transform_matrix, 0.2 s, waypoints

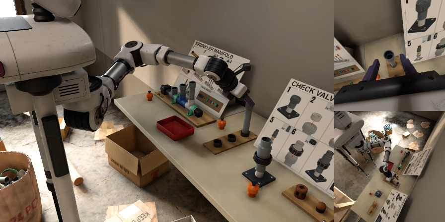R 835 -134 178, 72 -5 -69, -8 -100 0, 57. Base. Camera 38 -832 664, 47 75 -47, 85 -52 1
matrix: 0.693 -0.075 0.717 0.835 -0.055 -0.997 -0.051 -0.134 0.719 -0.004 -0.695 0.178; gripper: 0.057
base: 0.000 0.000 0.000

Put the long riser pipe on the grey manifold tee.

matrix: 0.693 -0.076 0.717 0.838 -0.055 -0.997 -0.052 -0.134 0.719 -0.004 -0.695 0.174
